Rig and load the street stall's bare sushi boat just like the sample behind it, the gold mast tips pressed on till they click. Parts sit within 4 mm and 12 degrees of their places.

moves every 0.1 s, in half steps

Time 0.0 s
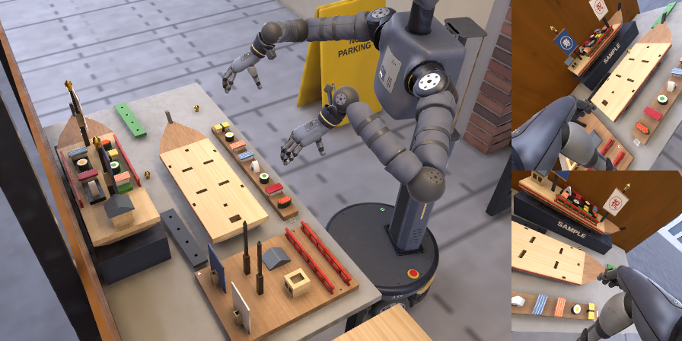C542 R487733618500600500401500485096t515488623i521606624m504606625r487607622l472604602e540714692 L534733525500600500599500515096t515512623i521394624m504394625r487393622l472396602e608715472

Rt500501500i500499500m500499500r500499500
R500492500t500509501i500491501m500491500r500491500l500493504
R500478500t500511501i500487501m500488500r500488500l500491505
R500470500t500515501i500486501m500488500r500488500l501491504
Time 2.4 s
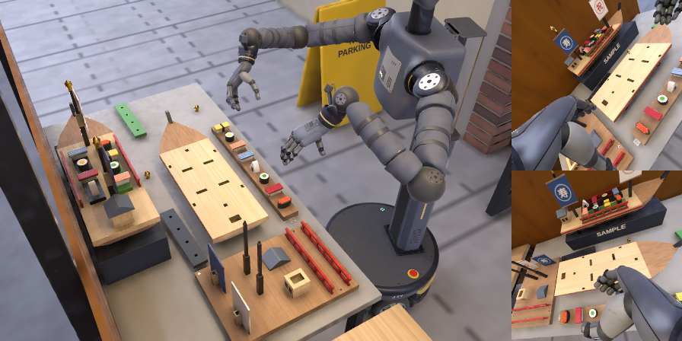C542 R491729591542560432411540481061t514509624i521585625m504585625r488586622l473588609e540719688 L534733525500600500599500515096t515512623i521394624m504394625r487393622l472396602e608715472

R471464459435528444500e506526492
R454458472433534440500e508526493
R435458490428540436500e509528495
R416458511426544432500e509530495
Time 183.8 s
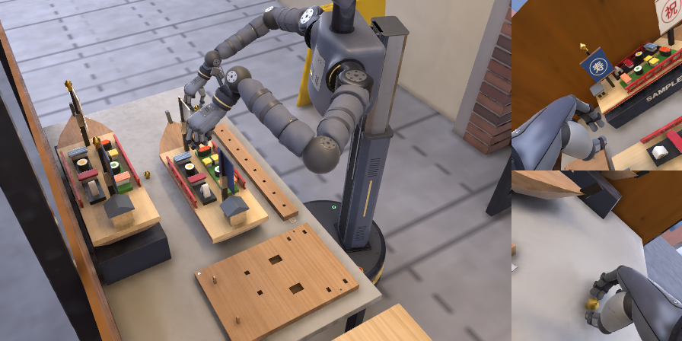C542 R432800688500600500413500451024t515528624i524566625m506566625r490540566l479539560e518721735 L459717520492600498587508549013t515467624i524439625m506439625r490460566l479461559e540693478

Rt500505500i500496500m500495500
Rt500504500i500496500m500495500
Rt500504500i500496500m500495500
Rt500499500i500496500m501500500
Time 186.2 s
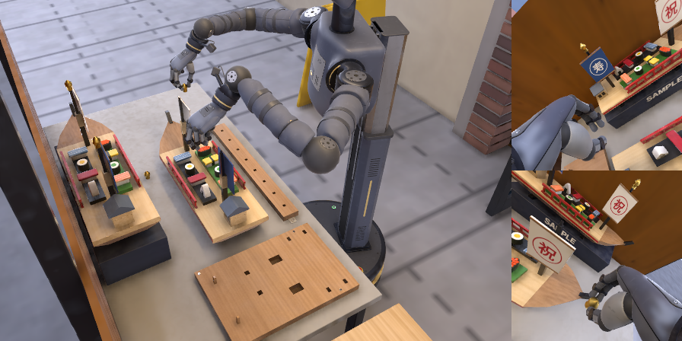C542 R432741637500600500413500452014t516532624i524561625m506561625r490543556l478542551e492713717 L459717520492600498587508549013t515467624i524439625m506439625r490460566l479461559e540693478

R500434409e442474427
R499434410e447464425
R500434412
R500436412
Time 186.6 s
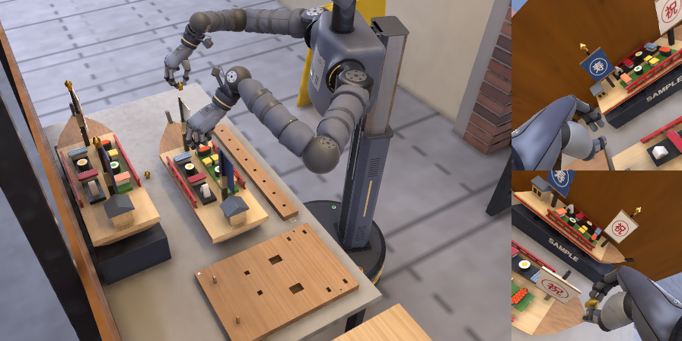C542 R431727618500600500413500452014t516532624i524561625m506561625r490543556l478542551e481706700 L459717520492600498587508549013t515467624i524439625m506439625r490460566l479461559e540693478

R501448417
R501464427
R500488452
R498508473
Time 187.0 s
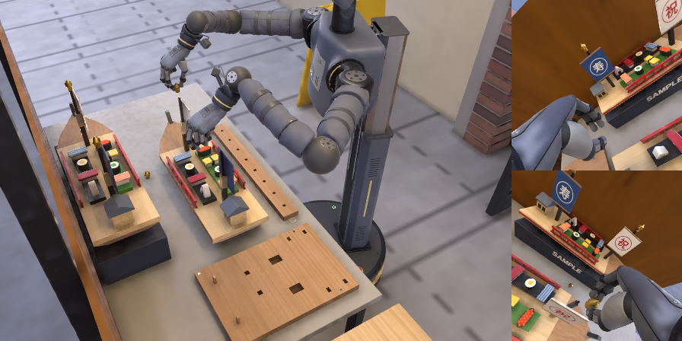C542 R431719601500600500413500451014t516532624i524561625m506561625r490543556l478542551e475701686 L459717520492600498587508549013t515467624i524439625m506439625r490460566l479461559e540693478

R500512490
hold
hold
hold
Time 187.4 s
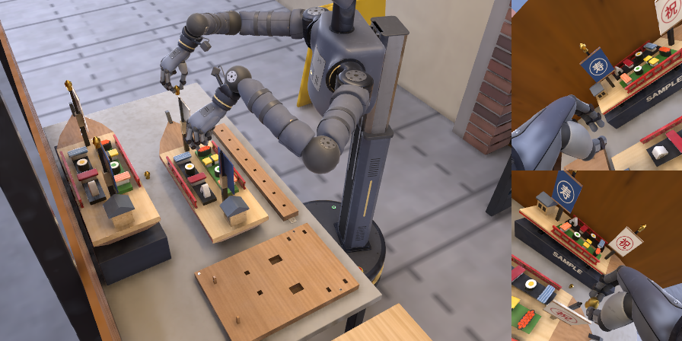C542 R431720601500600500413500452014t516532624i524561625m506561625r490543556l478542551e475702685 L459717520492600498587508549013t515467624i524439625m506439625r490460566l479461559e540693478

R507504491501500506500
R514510483503500510500
R511510486504500508500
R505506494t500515495i499494498
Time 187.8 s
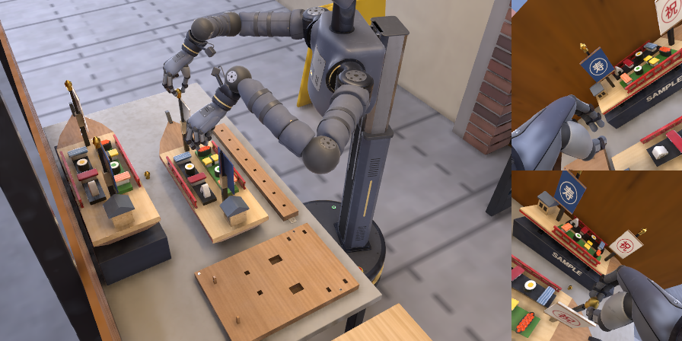C542 R433722598495600502413496452014t516532624i524561625m506561625r490543556l478542551e474703683 L459717520492600498587508549013t515467624i524439625m506439625r490460566l479461559e540693478

R503506500
R502510501
R499514502
R499512502
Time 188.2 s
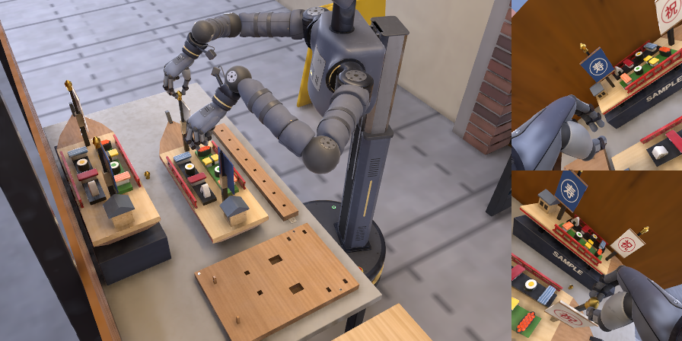C542 R433724598495600502413497452014t516532624i524561625m506561625r490543556l478542551e474704684 L459717520492600498587508549013t515467624i524439625m506439625r490460566l479461559e540693478

R500508500
hold
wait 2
Rt500511497i499495499m500492497
Rt500504499i500498500m500497499
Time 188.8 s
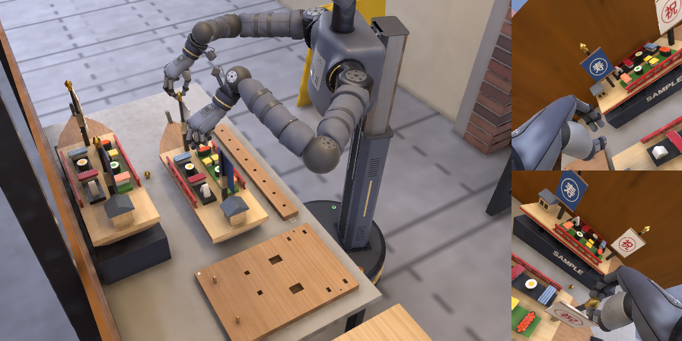C542 R433725598495600502413496452014t515532624i524561625m506561625r490543556l478542551e475704684 L459717520492600498587508549013t515467624i524439625m506439625r490460566l479461559e540693478

Rt500499500i500501500m500501500
Rt500498500i500502500m500502500
Rt500497500i500504500m500504500
Rt500496500i500505500m500504500
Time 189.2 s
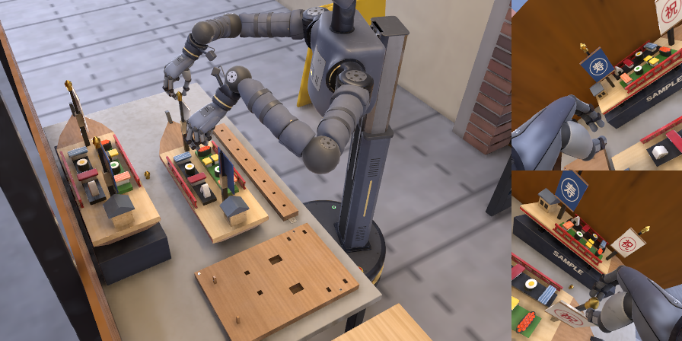C542 R433725598495600502413497452019t515529624i524563625m506563626r490543556l478542551e475704684 L459717520492600498587508549013t515467624i524439625m506439625r490460566l479461559e540693478

Rt500489500i500512500m500513500r500498504l500498504
Rt500482500i500519500m500519500r500499503l500499503
Rt500476500i500525500m500525500r500498507l501498506
Rt500473500i500527500m500526500r500499504
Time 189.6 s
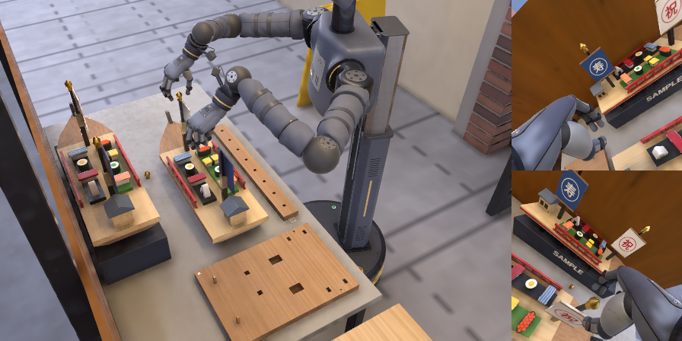C542 R433725598495600502413497452056t515512625i524582626m506583626r490542560l478540554e475705684 L459717520492600498587508549013t515467624i524439625m506439625r490460566l479461559e540693478

Rt500476498i500523498m500524499r500500504l500500503
Ri500514498m500515499r500500502l500500502
Rr500500502l500500502
Ri500502500
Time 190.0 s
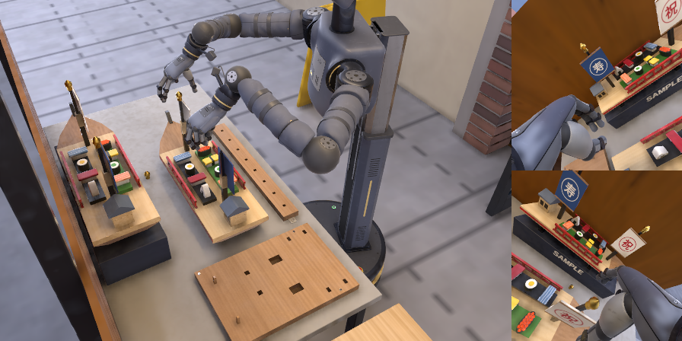C542 R433725598495600502413497452096t515489623i524605624m507605625r490541564l478540558e475705684 L459717520492600498587508549013t515467624i524439625m506439625r490460566l479461559e540693478

Rr500500502
Rr500499501
Rr500499501
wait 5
R500502500
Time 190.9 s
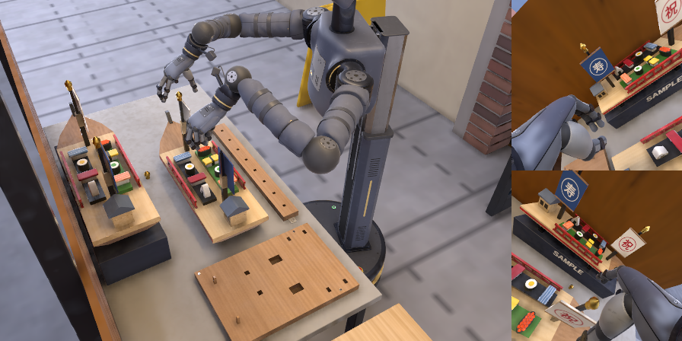C542 R433725598495600502413496452096t515488623i524606624m507606625r490540566l478539559e475705684 L459717520492600498587508549013t515467624i524439625m506439625r490460566l479461559e540693478

R500516500496500505500
R498534499491500511500
R492552497486498517500
R489558494484498521500
